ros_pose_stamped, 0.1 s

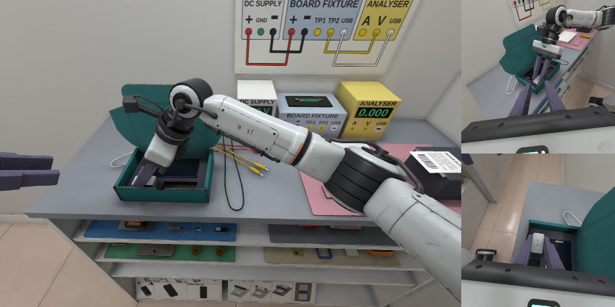R 507 187 903, 5 57 -82, 100 -9 0, 29. L 415 286 1033, 53 -63 -57, -76 -64 0, 36. Base. Camera 154 -5 1281, 75 -5 -66, -7 -100 0
right_pose: {position: {x: 0.5071, y: 0.1872, z: 0.9028}, orientation: {x: -0.704, y: -0.643, z: -0.222, w: 0.202}}
right_gripper: {position: 0.0289}
left_pose: {position: {x: 0.4148, y: 0.2859, z: 1.0325}, orientation: {x: 0.803, y: -0.374, z: 0.420, w: 0.194}}
left_gripper: {position: 0.0360}
base: {forward: 0.0000, left: 0.0000, turn_left: 0.000}

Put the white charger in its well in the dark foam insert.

right_pose: {position: {x: 0.5071, y: 0.1882, z: 0.8987}, orientation: {x: -0.704, y: -0.644, z: -0.222, w: 0.203}}
right_gripper: {position: 0.0215}
